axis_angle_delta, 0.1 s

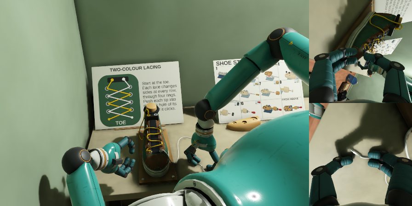R 429 -159 -1, 1 0 -100, 93 36 1, 32, tips 0 -25 129, 12 24 130, -12 24 130. L 502 80 100, 37 -78 -50, 27 -42 86, 13, tips 0 16 130, 12 -15 131, -12 -15 131. Base. Camera -125 320 613, 79 -42 -44, -49 -87 -5

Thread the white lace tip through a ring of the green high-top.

right position: 0.0 0.0 -0.2; gripper: 3.1; thumb: 0.0 0.1 0.1; index: 0.0 0.1 0.1; middle: 0.0 0.0 0.0
left position: 0.0 0.0 -0.1; rotation: -0.34 0.23 0.91 0.3; gripper: 1.3; thumb: 0.0 0.0 0.0; index: 0.0 0.0 0.0; middle: 0.0 0.0 0.0
base: 0.0 0.0 0.0
